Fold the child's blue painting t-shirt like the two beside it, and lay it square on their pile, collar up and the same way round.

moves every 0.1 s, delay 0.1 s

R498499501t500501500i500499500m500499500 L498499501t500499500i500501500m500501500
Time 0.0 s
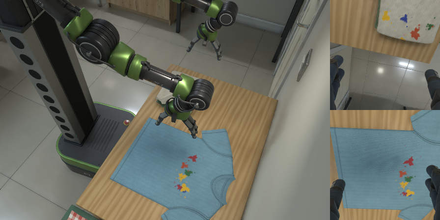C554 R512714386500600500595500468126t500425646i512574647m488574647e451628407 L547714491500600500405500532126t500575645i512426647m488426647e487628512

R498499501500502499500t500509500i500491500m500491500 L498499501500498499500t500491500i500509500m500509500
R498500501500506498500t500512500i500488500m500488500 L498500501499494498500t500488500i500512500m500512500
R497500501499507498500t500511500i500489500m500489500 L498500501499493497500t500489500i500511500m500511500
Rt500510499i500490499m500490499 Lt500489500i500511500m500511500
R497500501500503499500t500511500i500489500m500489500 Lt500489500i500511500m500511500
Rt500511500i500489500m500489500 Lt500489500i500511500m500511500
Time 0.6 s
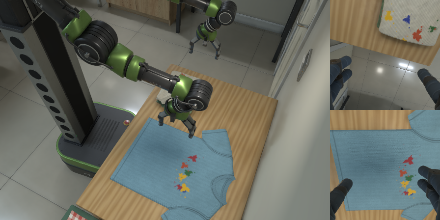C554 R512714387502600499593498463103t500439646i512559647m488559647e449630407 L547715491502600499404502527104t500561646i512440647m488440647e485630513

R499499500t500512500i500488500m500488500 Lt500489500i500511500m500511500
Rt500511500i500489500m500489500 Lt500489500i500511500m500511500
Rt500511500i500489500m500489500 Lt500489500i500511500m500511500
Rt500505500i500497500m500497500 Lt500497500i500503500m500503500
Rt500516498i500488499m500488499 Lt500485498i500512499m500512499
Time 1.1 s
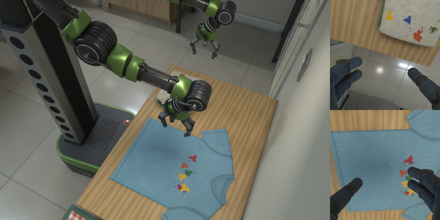C554 R512715386502600500592498461070t500456646i512543647m488543647e449630407 L547715491503600499403503526071t500544646i512457647m488457647e484630513

Rt500504500i500497500m500497500 Lt500498500i500502500m500502500
Rt500501500 Lt500486498i500512499m500512499
Rt500495500 Lt500503500i500499500m500499500 B501500500
Rt500497500 Li500498500m500498500 B505497498
B513491495
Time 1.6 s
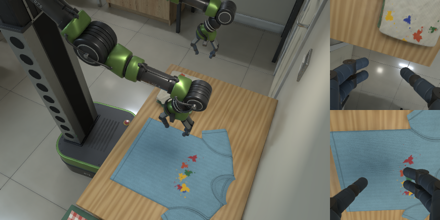C554 R512714386502600500592498461058t500462645i512537647m488537647e449630407 L547715491503600499403503526049t500533645i512467646m488467646e484630513

B522485491
B531479488
B537475485
B542471483
B546469482
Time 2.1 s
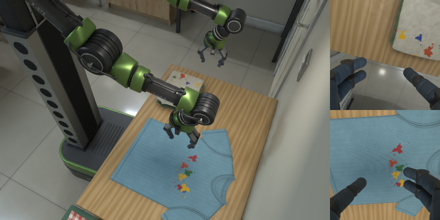C554 R516714374502600499591498459059t500461645i512538647m488538647e456629392 L554714477503600499404503529059t500539645i512462647m488462647e495629497

L497498501 B548468481
B547468481
B545469482
B542471484
B537475485
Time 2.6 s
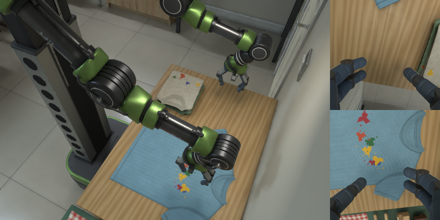C554 R527715337502600499588498452059t500461645i512538647m488538647e466630364 L573715438502600499407503536059t500539645i512462647m488462647e512630466

B530480487
B522485491
B514491495
hold
hold
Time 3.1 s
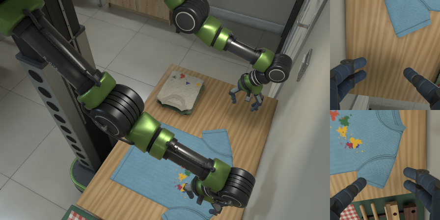C554 R531715317502600500586498449059t500461645i512538647m488538647e471630347 L581715415502600499408502539059t500539645i512462647m488462647e521631447

hold
hold
hold
hold
hold
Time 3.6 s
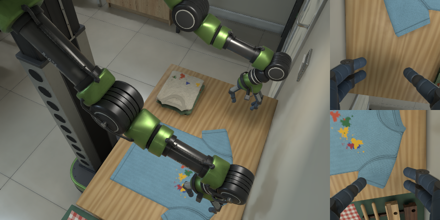C554 R531714318502600499586498449059t500461645i512538647m488538647e472630347 L581714417502600499408503539059t500539645i512462647m488462647e522630447

hold
hold
Rt500501500i500499500m500499500 Lt500499500i500501500m500501500
R498498501500503499500t500503500i500498500m500498500 L498499501500497500500t500497500i500502500m500502500
R499499501500506499500t500513498i500490499m500490499 L498499499499494499500t500487498i500510499m500510499
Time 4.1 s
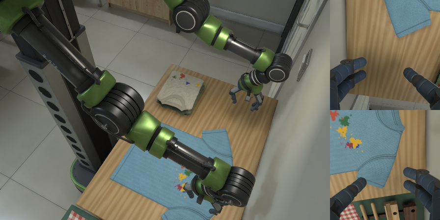C554 R531714317502600499586498449059t500461645i512538647m488538647e472630347 L581714416502600499408503540059t500539645i512462647m488462647e522630446

R499499500500509499500t500502500i500498500m500498500 L498499498499490499500t500498500i500502500m500502500
R499499500500511499500t500513497i500489498m500489498 L497499497498488499500t500487497i500511498m500511498
R498499501500512498500t500497501i500501500m500501500 L497499497498486499500t500503501i500499500m500499500
R498499501499514497500 L496499497498485499500
R498499502499515497500 L496498496498484498500i500496501m500496501
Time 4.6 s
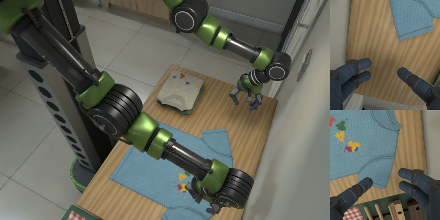C554 R531714317503600499580497439040t500472644i512529646m488529646e470631347 L581715415504600498404504528040t500528644i512471646m488471646e521632448

R498499501499516497500 L496498495498484498500
R499499501500516497500 L495499494498483498500
R498499501500517498500 L495499493498482498500
R499499501500518498500 L494499492498481499500
R498499501500519498500 L493499492498480499500
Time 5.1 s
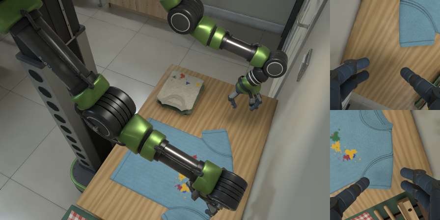C554 R531714318507600497565493424049t500466646i512533646m488533646e466635348 L580714413507600497400507506050t500534645i512467646m488467646e518635450

R498499501501521498500 L492499490498479500500
R498498501501522498500 L491498489498478500500
R498498502502523499500 L489498487497477501500
R497497502502523499500 L489497485497477501500
R497496502502523499500 L487497484498476501500
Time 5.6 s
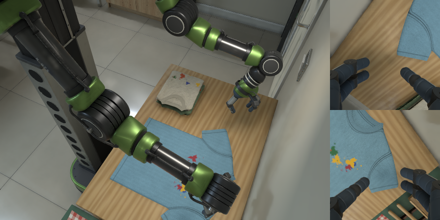C554 R531714318507600496541493409050t500466646i512533646m488533646e462638348 L577714409508600497403507478050t500534645i512467646m488467646e513638452

R496496502502523499500 L487496483498476501500
R497496502502524499500 L486496483498476501500
R497496503502524499500 L486496483498476500500
R497496503502524499500 L486496483498476500500
R497495503502524499500 L486495484498476501500
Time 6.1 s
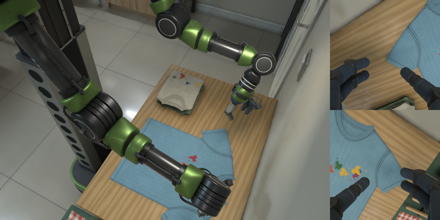C554 R530713318507600496511495401050t500466646i512533646m488533646e456641350 L572713402508600497415505448050t500534645i512467646m488467646e507642453

R496495502501523499500 L487495485498477501500
R497495502501522500500 L488495486498478502500
R497496502502521501500 L489496488499479502500
R497495502502520501500 L489495488499480502500
R497495502502520502500 L489495488500480502500
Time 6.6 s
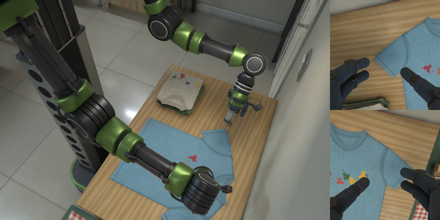C554 R529711319506600496480497402050t500466646i512533646m488533646e451644352 L568712396507600497435503424050t500534645i512467646m488467646e501645454

R497494503502519501500 L490495489500481502500
R497494503501519501500 L490495489500481502500
R497495502501518501500 L490495490500482502500
R497495502501517502500 L490495491500483502500
R498494502502517502500 L492494492500483502500
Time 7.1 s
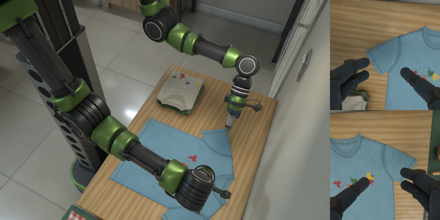C554 R528710320504600497458499409050t500466646i512533646m488533646e447647355 L564710392505600499454501411050t500534645i512467646m488467646e496647455

R498495502502516501500 L492494492500484502500
R498495502502515501500 L492495493500485502500
R497495502501514501500 L492495494500486502500
R497495502501513501500 L493495494500487502500
R497495502501512501500 L494495495500488501500
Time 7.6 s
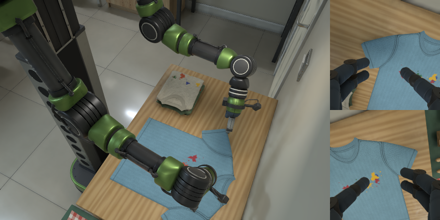C554 R528708320501600499438500422050t500466646i512533646m488533646e445648356 L561708388502600500476501403050t500534645i512467646m488467646e493648455

R498496502501510501500 L494496495500490501500
R499497501500507500500
R499498501500504500500 L498498499500496500500
hold
hold
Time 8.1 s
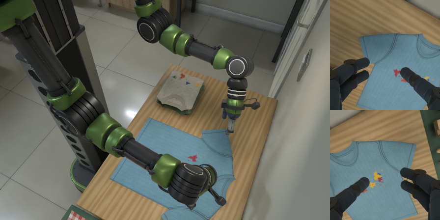C554 R527707320500600500429500430050t500466646i512533646m488533646e443649357 L559707386500600501488501401050t500534645i512467646m488467646e492649455

hold
hold
hold
hold
R498498501 L498499502
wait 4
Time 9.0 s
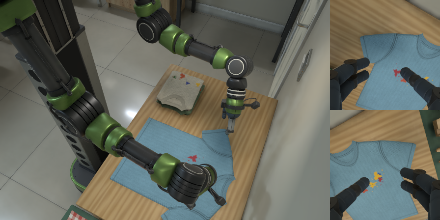C554 R527707320500600500428500431050t500466646i512533646m488533646e443649358 L559707387501600501489501401050t500534645i512467646m488467646e491649456

R499500501
R499504501e502503499 L499503500e502503499
R499510501e502510499 L499510500e502510499
R499519501e502518499 L499519501e502518499
R500528501e502524499 L499528501e502524499
R500532501e502527499 L499532501e502527499
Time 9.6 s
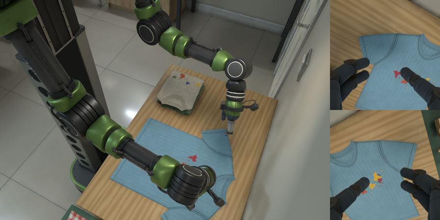C554 R527710321500600500428500431050t500466646i512533646m488533646e443651358 L559711387501600501489501401050t500534645i512467646m488467646e491652456

R500532501e502528499 L499533501e502528499
R499530501e502528499 L499530501e502528499
R499528501e502528499 L499528501e502528499
R499527501e502528499 L499527501e502528499
R499527501e502528499 L500527501e502528499
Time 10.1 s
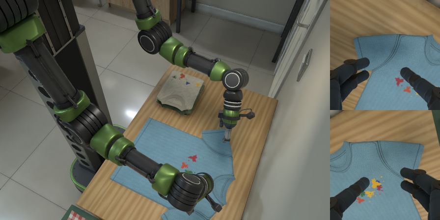C554 R527723321500600500428500431050t500466646i512533646m488533646e443662358 L559723387500600501489501401050t500534645i512467646m488467646e491662456

R499527500e502528499 L500528500e502528499
R499526500e502528499 L500526500e502528499
R499522500e502528499 L499522500e502528499
Re501521499 L499514501e501521499
hold
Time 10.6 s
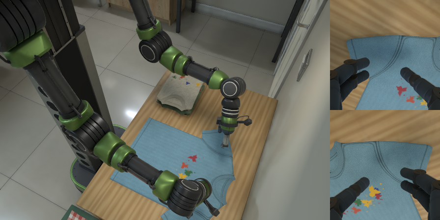C554 R527732320500600500428500431050t500466646i512533646m488533646e443673357 L559732386501600501489501401050t500534645i512467646m488467646e491673456

hold
R499501501
hold
hold
hold
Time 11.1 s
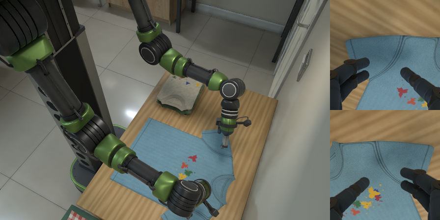C554 R527734320500600500428500431050t500466646i512533646m488533646e443676358 L559734387501600501489501401050t500534645i512467646m488467646e491677456

R501503499 L501503498
R503506498500501500500 L503506496499499500500
R505510496500502500500 L504510494499498500500
R506512494 L505513493
R507515493500503500500 L506514493500497500500
R507516493 L506515493500497500500
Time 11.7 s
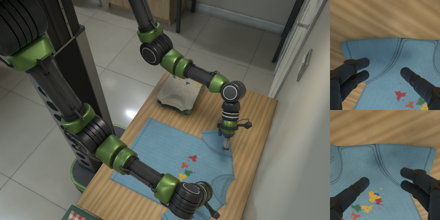C554 R528737319500600500427500432050t500466646i512533646m488533646e444675356 L560737385500600500491500400050t500534645i512467646m488467646e493676454

R506516494499503500500 L506516493500497500500
R505516495499503500500 L505516494500497500500
R504516497499503500500 L504516495499497500500
R503515498500503500500 L503515497499497500500
R502514499 L501514499
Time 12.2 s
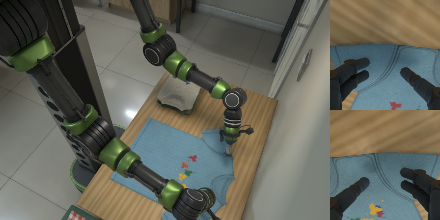C554 R531743317499600500424499435050t500466646i512533646m488533646e447674354 L563743382500600500495500400050t500534645i512467646m488467646e496674452

R501513499 L501513500
R501511500 L501511500
R500510500 L500510500
R500508501 L500508500
R500506501 L500507500
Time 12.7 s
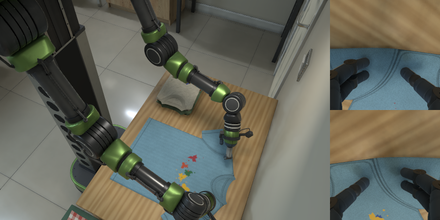C554 R531749316499600500423500436050t500466646i512533646m488533646e449673353 L564749381500600500496500400050t500534645i512467646m488467646e497673451

R499504501
hold
hold
L499500501
hold
hold
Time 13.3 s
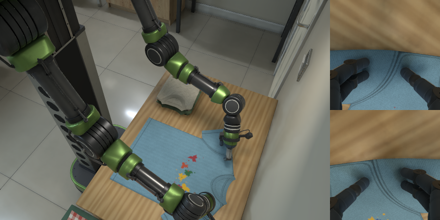C554 R531751316499600500423500436050t500466646i512533646m488533646e449673353 L564750381500600500496500400050t500534645i512467646m488467646e498673450

R500500501 L499500501
R500501501 L499501501
R500502501 L499502501
R499503501 L499503501
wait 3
R500502501 L499502500
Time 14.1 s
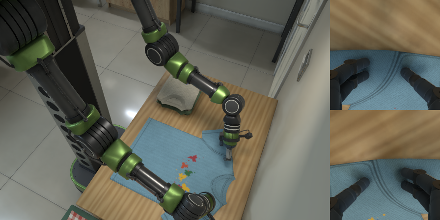C554 R532751316500600500423500436049t500466645i512533646m488533646e450672353 L564751381500600500496500400050t500534645i512467646m488467646e498673450

R501502502t500507499i500495500m500495500 L499502499t500492499i500506500m500505500
Rt500518495i500486497m500486497 L499502498t500481495i500514497m500514497
R502502503t500528490i500478494m500478494 L499502497t500471490i500523494m500523494
R502502503t500529488i500475493m500475493 L499502497t500471488i500525493m500525493
R503500503t500519493 L499500497t500482493
R502499503t500508499i500492499m500492499 L500499498t500493499i500507499m500508499
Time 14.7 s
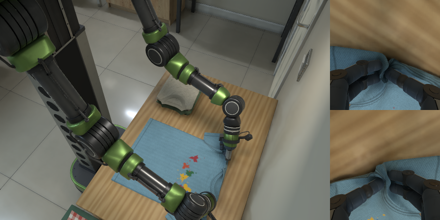C554 R533752317499600500423500436001t500493637i512511641m488511641e450672353 L564752380500600500496500400000t500507637i512490641m488490641e498673449

R501498503t500502502i500498501m500498501 L500498498t500498502i500502501m500503501
R501498503t500499503i500501502m500501502 L500498498t500501503i500499502m500499502
R502499502t500493504i500506503m500506503 L500499497t500507505i500494504m500494504
R502499502t500489505i500509504m500509504 L500499497t500511505i500490504m500490504
R502499502t500493503i500506503m500506503 L500500497t500508504i500493503m500493503
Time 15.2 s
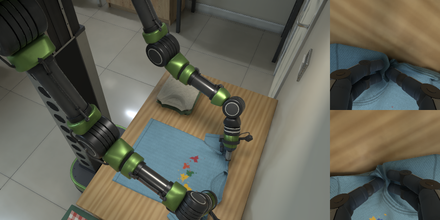C554 R534751318499600500423500436007t500488642i512512644m488512644e451672353 L564751379500600499496499400007t500512643i512489644m488488644e499672449

R502500503t500495503i500505503m500505503 L499500498t500506503i500494503m500494503
R502501503t500501500i500501501m500501501 L499501498t500500501i500499502m500499502
R502501503t500509497i500494498m500494498 L499501497t500493498i500504499m500504499
R502502503t500518492i500486495m500486495 L499502497t500484493i500511496m500512496
R502501504t500525486i500479491m500480491 L499502497t500477488i500518492m500518492
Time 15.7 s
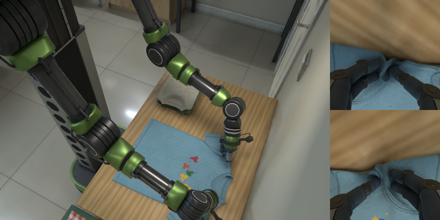C554 R535751319499600500423499436009t500487643i512513645m488513645e451672353 L564751377500600500496500400012t500515645i512486646m488485646e499672448

R502500504t500522488i500481492m500481492 L499501497t500478488i500518492m500518492
R502499504t500519489i500483492 L499499497t500481489i500516493m500516493
Rm500484493 L498499497t500482490
R501499503
Rt500518490i500484493m500485493 Lt500483491
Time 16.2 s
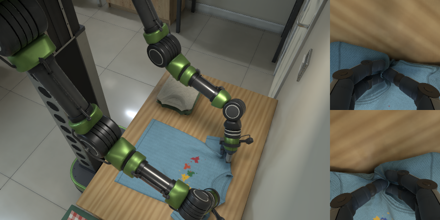C554 R536751320499600500423500436000t500494640i512508643m488507643e452672353 L563751376500600500496500400000t500506641i512492644m488493644e500671447

Rt500517491i500485493m500486493 Li500514494m500514494
Rt500518490i500484493m500485493 Lt500482490i500516493m500515493
Rt500520489i500483492m500483492 Lt500480488i500518491m500517491
Rt500520488i500482491 Lt500479488
hold
Rm500482491 Lm500518491
hold
Lt500479487i500519491
Rt500521488
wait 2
R500495501499500499500t500521487i500481491 L499495500
R499490501499500498500 L499490500500500499500
R499485502 L498485500499500498500
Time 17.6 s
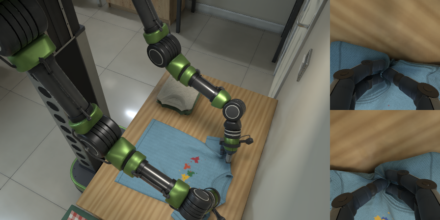C554 R536751320500600500423500436000t500495641i512508644m488507644e452672353 L563751376500600500496500400000t500506641i512492644m488493644e500671447

R499481502499500498500 L498481501
R499479502499500498500 L498479501499500498500
R499478502499500497500 L498478501499500497500
R499476502498500496500 L499476500498500496500
R499474501498500495500 L498475500498500496500
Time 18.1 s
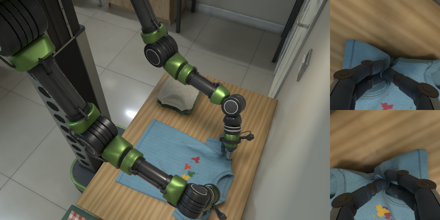C554 R536744320503600498423501436000t500495641i512508644m488507644e449674355 L563744376503600498496498400000t500506641i512492644m488493644e497673449

R499472501497500494500 L498473500497500494500
R498471501496500493500 L498471499496500493500
R498470500496500491500 L497470500495500491500
R497469500495500490500 L498468499495500490500
R498467500495500489500 L497467499495500489500
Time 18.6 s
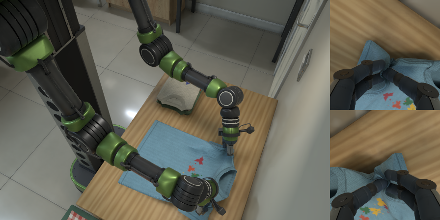C554 R536734320511599494423505436000t500495641i512508644m488507644e443676359 L563734375511599494496495400000t500506641i512492644m488493644e492676452

R498466500495500489500 L498465498495500489500
R498465499494500489500 L497465498495500489500
R498464498494500489500 L498464498494500489500
R498463498494500489500 L497464498494500489500
R498462498494500488500 L497462498494500488500
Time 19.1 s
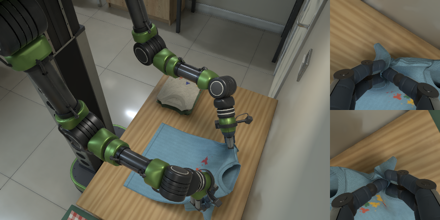C554 R536720319526595487425512435000t500495641i512508644m488507644e436679363 L563720374526596487495488401000t500505641i512492644m488493644e486678456

R498462498494500488500 L497462497494500488500
R498462498494500488500 L497462497494500488500
R498462497494500488500 L498462497494500488500
R498462497494500488500 L498462497494500488500
R498462497494500488500 L498462497494500487500
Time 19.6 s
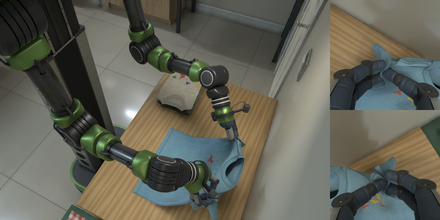C554 R535705318541589479427518434000t500495641i512507644m488507644e431680366 L562705372541589479492481402000t500505641i512492644m488493644e481680460

R498463497494500488500 L498463497494500487500
R498463497494500487500 L499463497494500487500
R500463497494500487500 L499463497494500487500
R501464497494500487500 L500464496494500487500
R503465496494500487500 L502465495494500488500
